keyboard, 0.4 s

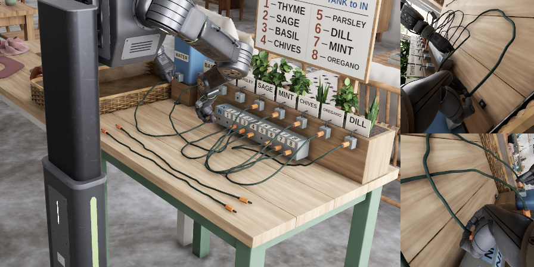R 66 795 1952, 44 90 6, -62 25 75, 0, tips 15 32 90, 16 46 91, 5 38 52, -9 37 46, -18 35 42. L -108 718 2189, 13 89 43, -63 -26 74, 0, tips 14 -32 90, 16 -46 91, 5 -38 52, -9 -37 46, -18 -35 42. Base. Camera 826, 2 39 92, 100 -4 0

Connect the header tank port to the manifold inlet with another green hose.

R> d1 f3 k1 e1 j1 L> d1 f3 w1 k2 q1 j2
